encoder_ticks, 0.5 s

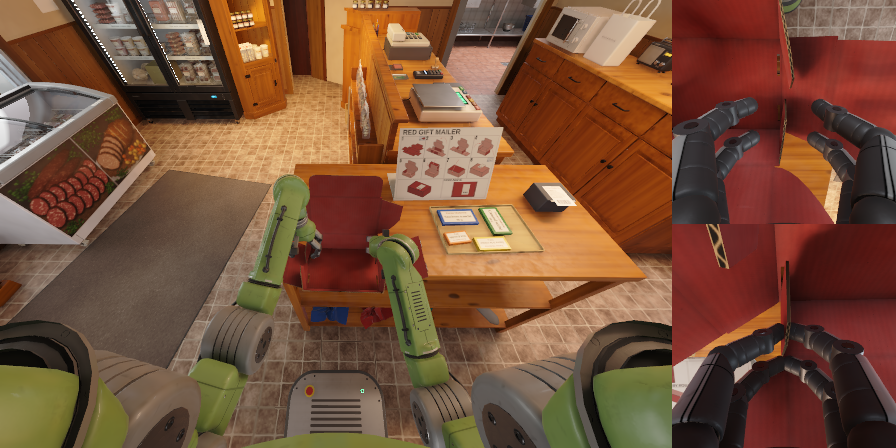R joints -10 -33 54 91 19 -89 -53, 533 -146 946, 63 -1 -78, 2 100 0, 0, tips 18 -4 146, 18 8 146, -18 5 145, -18 -5 145. L joints -13 -18 87 43 58 -145 -21, 485 104 981, 0 0 -100, 4 100 0, 50, tips 19 33 146, 18 -33 147, -18 -33 146, -18 33 147. Torso joints 755. Base. Head 0 52. Camera 107 0 1595, 62 0 -79, 0 -100 0
1930,1674,2668,3085,2260,1040,1443,0,18,-4,146,18,8,146,-18,5,145,-18,-5,145,1900,1842,3034,2541,2710,393,1806,50,19,33,146,18,-33,147,-18,-33,146,-18,33,147,755,0,0,2048,2048,2636

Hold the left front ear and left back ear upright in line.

1930,1673,2672,3074,2260,1042,1441,0,19,17,134,16,-26,122,-18,-25,125,-18,25,125,1901,1843,3004,2559,2695,415,1796,50,19,33,146,18,-33,147,-18,-33,147,-18,33,147,754,0,0,2048,2048,2636
